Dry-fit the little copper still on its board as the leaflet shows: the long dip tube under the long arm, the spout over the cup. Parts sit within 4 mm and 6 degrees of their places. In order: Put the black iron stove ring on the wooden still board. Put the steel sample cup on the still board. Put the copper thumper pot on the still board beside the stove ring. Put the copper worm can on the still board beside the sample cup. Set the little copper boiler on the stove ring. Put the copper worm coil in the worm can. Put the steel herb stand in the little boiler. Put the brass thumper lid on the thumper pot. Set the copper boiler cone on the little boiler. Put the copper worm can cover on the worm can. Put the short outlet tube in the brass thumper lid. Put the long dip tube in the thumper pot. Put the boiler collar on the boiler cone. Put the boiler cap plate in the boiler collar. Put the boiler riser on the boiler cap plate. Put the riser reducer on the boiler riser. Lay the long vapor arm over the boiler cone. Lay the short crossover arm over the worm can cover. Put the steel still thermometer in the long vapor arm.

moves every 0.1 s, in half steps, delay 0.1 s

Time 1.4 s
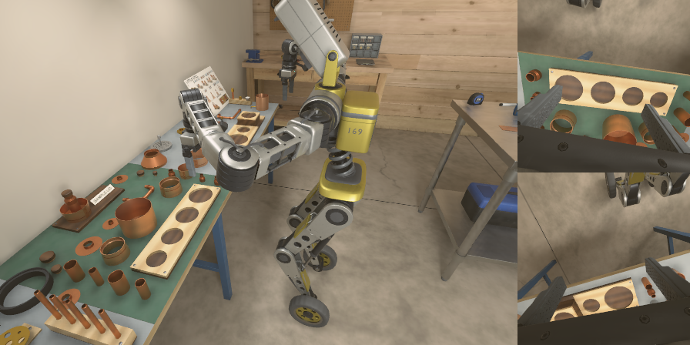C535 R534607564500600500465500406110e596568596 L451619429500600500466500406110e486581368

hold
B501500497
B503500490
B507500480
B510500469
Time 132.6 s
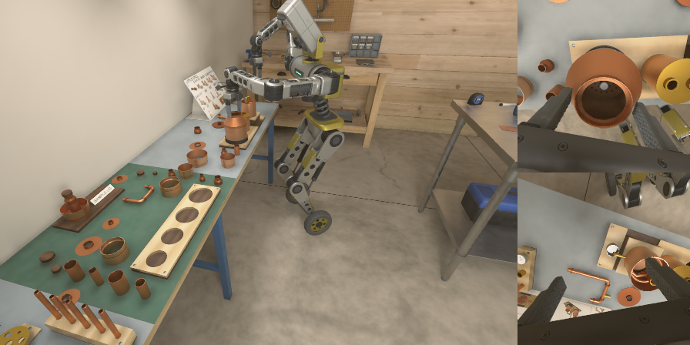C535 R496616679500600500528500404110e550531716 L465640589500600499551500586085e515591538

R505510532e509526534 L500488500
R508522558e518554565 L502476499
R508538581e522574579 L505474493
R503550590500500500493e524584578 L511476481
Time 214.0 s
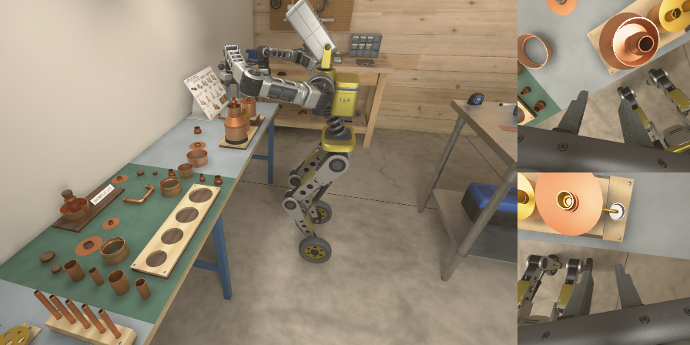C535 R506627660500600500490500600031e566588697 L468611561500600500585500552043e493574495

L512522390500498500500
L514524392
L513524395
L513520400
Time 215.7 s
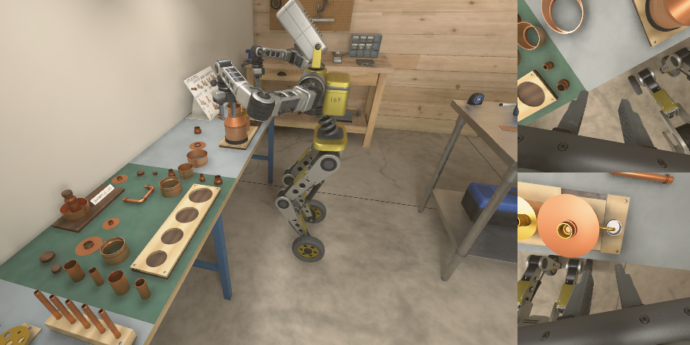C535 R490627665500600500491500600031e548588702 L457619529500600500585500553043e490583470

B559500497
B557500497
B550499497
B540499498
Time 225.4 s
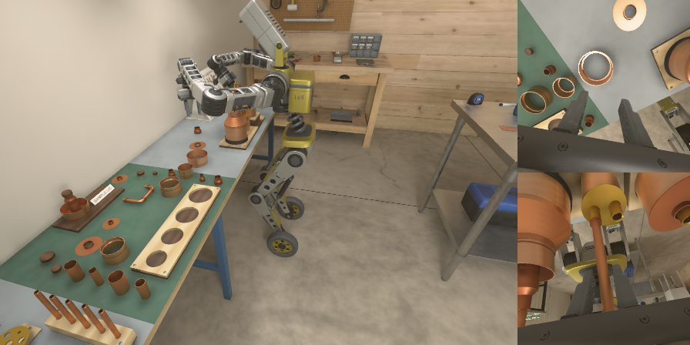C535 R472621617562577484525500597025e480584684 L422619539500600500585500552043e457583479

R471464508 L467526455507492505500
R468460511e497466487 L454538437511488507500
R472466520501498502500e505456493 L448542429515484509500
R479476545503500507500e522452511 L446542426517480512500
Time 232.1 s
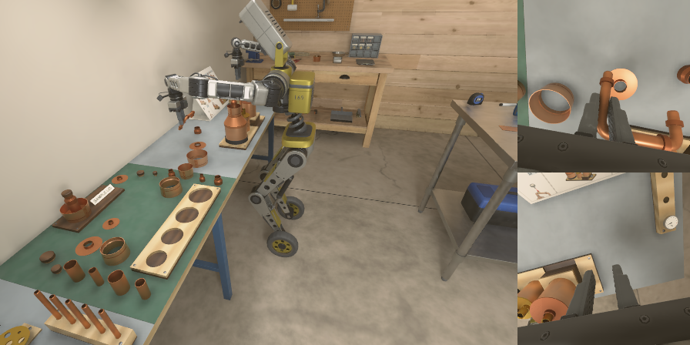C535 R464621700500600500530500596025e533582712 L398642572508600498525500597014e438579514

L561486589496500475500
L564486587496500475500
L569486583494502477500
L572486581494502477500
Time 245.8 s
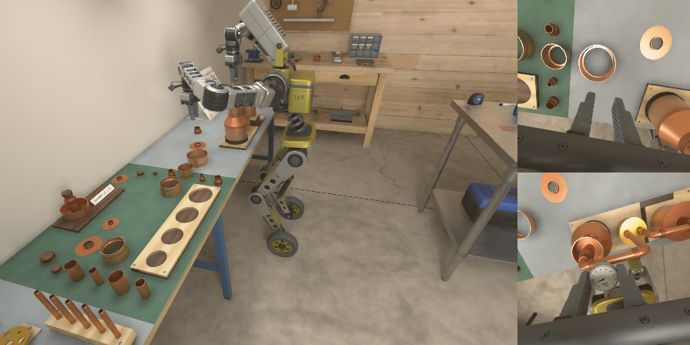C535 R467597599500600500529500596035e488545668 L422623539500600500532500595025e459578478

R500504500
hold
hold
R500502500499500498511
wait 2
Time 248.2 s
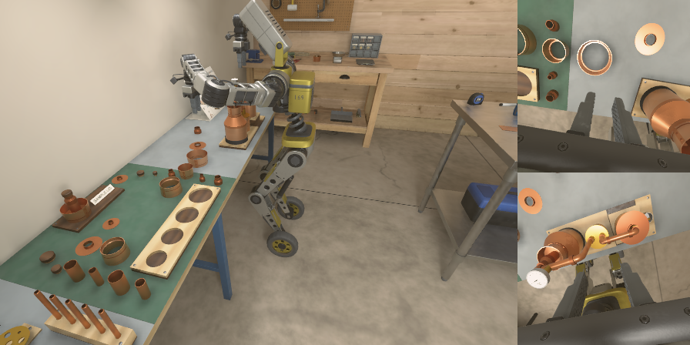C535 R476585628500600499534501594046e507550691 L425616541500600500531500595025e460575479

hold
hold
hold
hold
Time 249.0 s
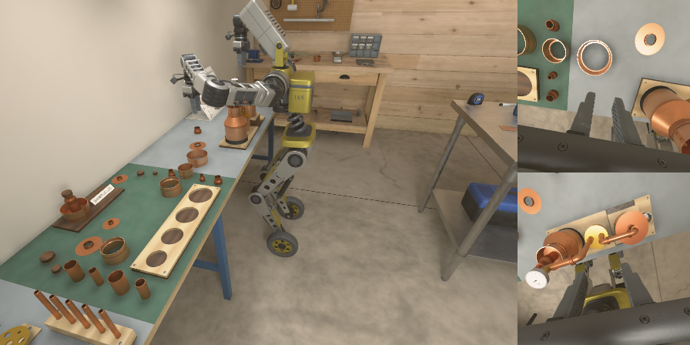C535 R476585628500600500534500594046e507550691 L426616541500600500531500595025e460575479

done
